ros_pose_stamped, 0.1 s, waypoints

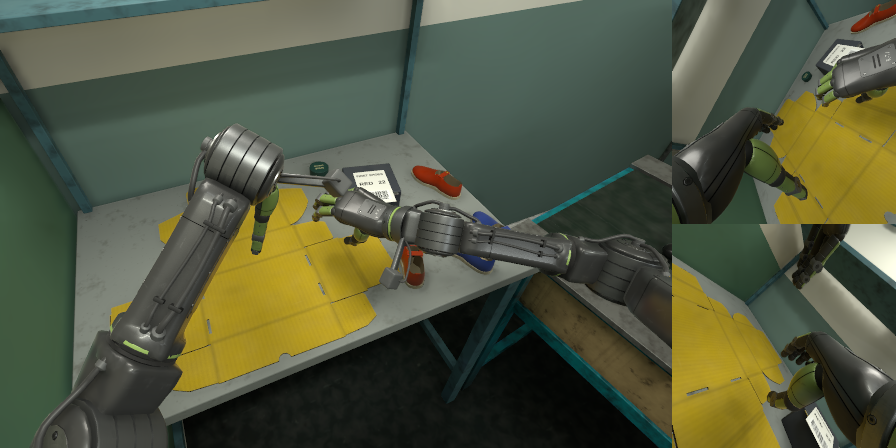R 620 -47 113, 56 12 -82, 66 52 54, 62, tips 15 12 125, 21 87 126, 4 90 125, -12 89 122, -26 87 110. L 594 97 231, 15 14 -98, -90 43 -7, 96, tips 15 12 123, 21 -106 124, 4 -106 125, -13 -107 122, -28 -104 102. Base. Camera 150 196 657, 63 -33 -71, -46 -89 1
right_pose: {position: {x: 0.6204, y: -0.0473, z: 0.1131}, orientation: {x: 0.448, y: 0.841, z: 0.197, w: 0.231}}
right_gripper: {position: 0.0617}
right_thumb: {thumb_x: 0.0152, thumb_y: 0.0120, thumb_z: 0.1250}
right_index: {index_x: 0.0210, index_y: 0.0874, index_z: 0.1260}
right_middle: {middle_x: 0.0041, middle_y: 0.0901, middle_z: 0.1253}
right_ring: {ring_x: -0.0124, ring_y: 0.0888, ring_z: 0.1216}
right_little: {little_x: -0.0265, little_y: 0.0870, little_z: 0.1098}
left_pose: {position: {x: 0.5944, y: 0.0968, z: 0.2306}, orientation: {x: -0.532, y: 0.841, z: 0.018, w: 0.099}}
left_gripper: {position: 0.0960}
left_thumb: {thumb_x: 0.0150, thumb_y: 0.0120, thumb_z: 0.1231}
left_index: {index_x: 0.0211, index_y: -0.1057, index_z: 0.1242}
left_middle: {middle_x: 0.0040, middle_y: -0.1062, middle_z: 0.1253}
left_ring: {ring_x: -0.0125, ring_y: -0.1069, ring_z: 0.1215}
left_little: {little_x: -0.0281, little_y: -0.1044, little_z: 0.1022}
base: {forward: 0.0000, left: 0.0000, turn_left: 0.000}

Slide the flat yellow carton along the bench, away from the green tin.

right_pose: {position: {x: 0.6200, y: -0.0475, z: 0.1137}, orientation: {x: 0.444, y: 0.842, z: 0.199, w: 0.232}}
right_gripper: {position: 0.0656}
right_thumb: {thumb_x: 0.0151, thumb_y: 0.0065, thumb_z: 0.1242}
right_index: {index_x: 0.0210, index_y: 0.0873, index_z: 0.1251}
right_middle: {middle_x: 0.0040, middle_y: 0.0864, middle_z: 0.1254}
right_ring: {ring_x: -0.0125, ring_y: 0.0882, ring_z: 0.1216}
right_little: {little_x: -0.0271, little_y: 0.0894, little_z: 0.1089}
left_pose: {position: {x: 0.6193, y: 0.1026, z: 0.1816}, orientation: {x: -0.415, y: 0.896, z: 0.030, w: 0.154}}
base: {forward: -0.0001, left: 0.0001, turn_left: 0.000}
